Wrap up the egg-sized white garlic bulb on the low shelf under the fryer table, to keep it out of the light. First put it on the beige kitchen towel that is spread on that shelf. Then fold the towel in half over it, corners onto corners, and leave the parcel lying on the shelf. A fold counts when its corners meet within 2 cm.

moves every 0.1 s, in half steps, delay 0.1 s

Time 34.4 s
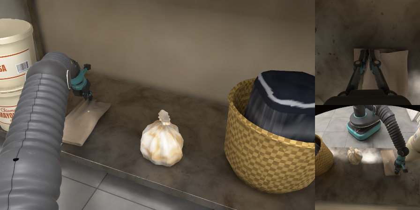C535 R431671507512587548598499478006e441584391

hold
hold
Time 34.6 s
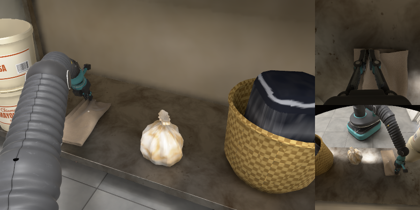C535 R431671507512587548598499478004e441584391

hold
hold
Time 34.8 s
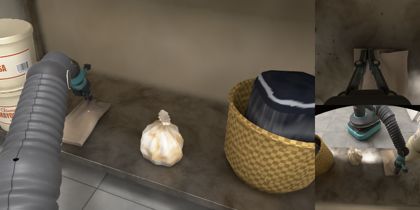C535 R431671507512587548598499478004e441584391

R488500503
R475502507502498501500
R471506508
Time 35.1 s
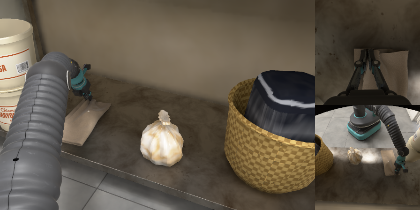C535 R429672507512587548598499478004e440586391

R477506506
R485506504500500500500
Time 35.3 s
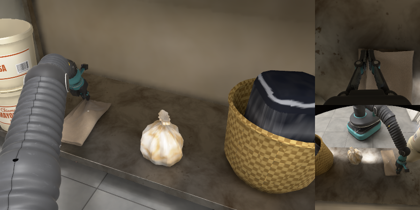C535 R426672508511586549598499479004e438588391

R494500502
hold
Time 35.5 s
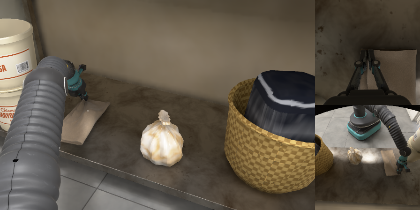C535 R425673509512586549598499479004e438590391

hold
hold
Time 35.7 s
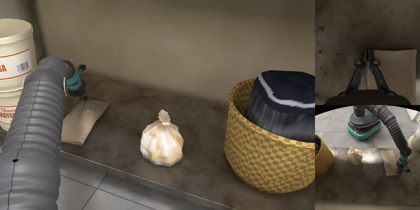C535 R425673509511586549598499479004e438589391

R500500500500500500520
R501496502
R501478502
